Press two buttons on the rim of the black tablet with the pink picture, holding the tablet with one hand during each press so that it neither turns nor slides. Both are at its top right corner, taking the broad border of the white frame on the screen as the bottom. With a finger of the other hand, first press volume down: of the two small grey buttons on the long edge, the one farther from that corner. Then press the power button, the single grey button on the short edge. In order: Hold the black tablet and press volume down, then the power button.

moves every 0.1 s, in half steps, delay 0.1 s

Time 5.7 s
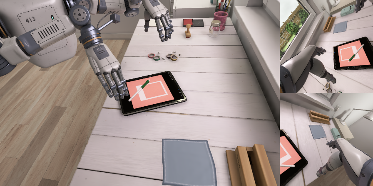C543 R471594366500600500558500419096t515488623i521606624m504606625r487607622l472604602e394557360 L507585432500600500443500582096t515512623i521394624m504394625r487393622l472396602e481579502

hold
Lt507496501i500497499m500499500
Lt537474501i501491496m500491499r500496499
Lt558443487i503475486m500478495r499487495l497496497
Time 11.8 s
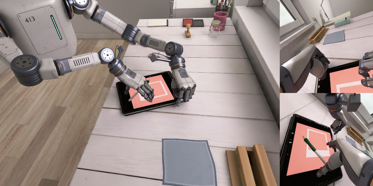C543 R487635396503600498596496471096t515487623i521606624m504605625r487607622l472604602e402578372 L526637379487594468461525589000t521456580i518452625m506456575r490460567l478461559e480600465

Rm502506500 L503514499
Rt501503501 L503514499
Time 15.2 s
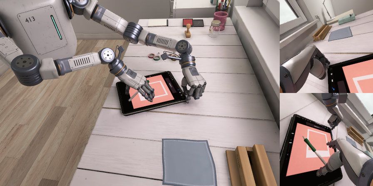C543 R487635396503600499596496472096t516489623i521606624m504603625r487607622l472604602e402578372 L540638385486594467461525589000t521456580i518454624m506456575r490460567l478461559e485593458

Rt502509502m500488502 L503506546
Rt502507502m500489502 L488504528
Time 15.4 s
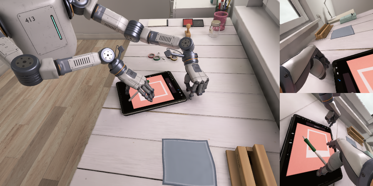C543 R487635396503600499596497472096t516490623i521606624m504602625r487607622l472604602e402578372 L542638391487594468461525589000t521456580i517453624m506456575r490460567l478461559e484594463

Rt502506501m500491502 L484504511
Rt501505501 L484504500
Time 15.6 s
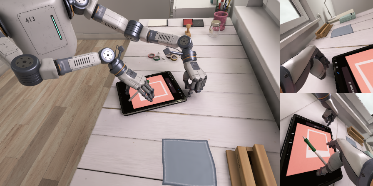C543 R487635396503600499596497472096t516490623i521606624m504602625r487607622l472604602e402578372 L540638393487594468461525589000t521456580i517452624m506456575r490460567l478461559e483596466

Rt501504500m499493502 L483504497
Rt501503500 L486502496
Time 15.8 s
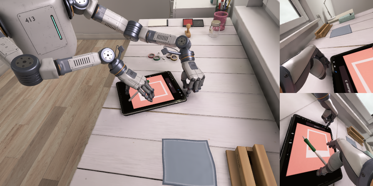C543 R487635396503600499596496472096t516489623i521606624m504602625r487607622l472604602e402578372 L538638393487594468461525589000t521456580i517452625m506456575r490460567l478461559e483597468

Rm499495503 L490502497
L498504496
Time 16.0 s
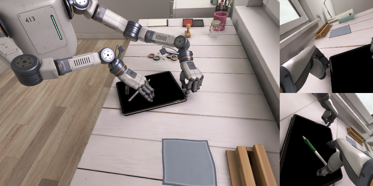C543 R487635396503600499596497472096t516489623i521606624m504602625r487607622l472604602e402578372 L537638393488594468461525588000t521456580i517450625m506456575r490460567l478461559e482597469

Rt501503501m500496503 L513504498
Rm500497502 L522504499i501503499
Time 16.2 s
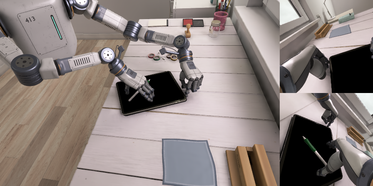C543 R487635396504600499596496472096t516490623i521606624m504602626r487607622l472604602e402578372 L538638393487594468461525588000t521456580i517450625m506456575r490460567l478461559e483597468

Rm500498502 L516504500
Rt500502500m500499501
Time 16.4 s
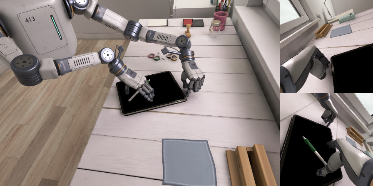C543 R487635396504600499596496472096t516490623i521606624m504602626r487607622l472604602e402578372 L540638393487594468461525589000t521456580i517453624m506456575r490460567l478461559e484595466

Rm500500501 Li500499500
Rt500503501m500501501
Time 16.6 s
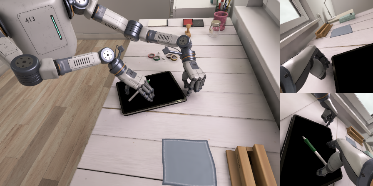C543 R487635396504600499596496472096t516490623i521606624m504602626r487607622l472604602e402578372 L540638393487594468461525589000t521456580i518453624m506456575r490460567l478461559e484595466

Rm500502501 Li499500500
Rm500503501 Li500502500
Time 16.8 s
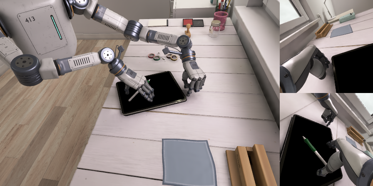C543 R487635396503600499596496471096t516491623i521606624m504602626r487607622l472604602e402578372 L540638393487594468461525589000t521456580i517452624m506456575r490460567l478461559e484595466

L505504499
Rt500502500m500504500 L505506499i500499500
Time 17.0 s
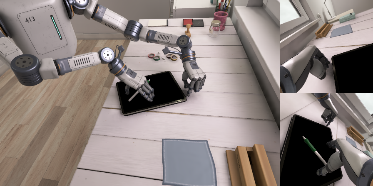C543 R487635396503600499596497471096t516491623i521606624m504603626r487607622l472604602e402578372 L540638394487594468461525589000t521456580i518454624m506456575r490460567l478461559e484595465

Rt500501500m500505500 Li500498501
R495526497 Li500498501
